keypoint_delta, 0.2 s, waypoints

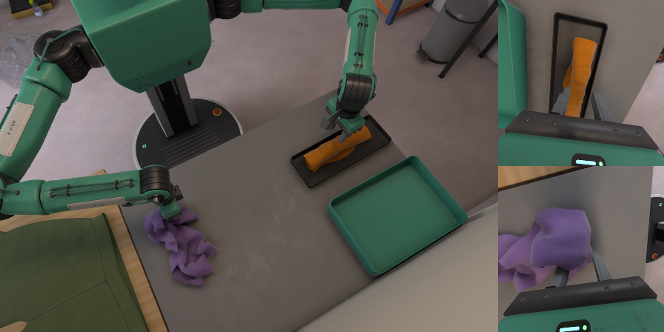R -249 965 310, -2 100 0, -45 -1 89, 45. L 255 894 527, 0 100 -1, -51 1 86, 42. Base. Camera 1767, -2 91 42, 100 2 0

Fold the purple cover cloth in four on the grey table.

R499511500501499499501500499 L462454489477500533518500464 B500500500
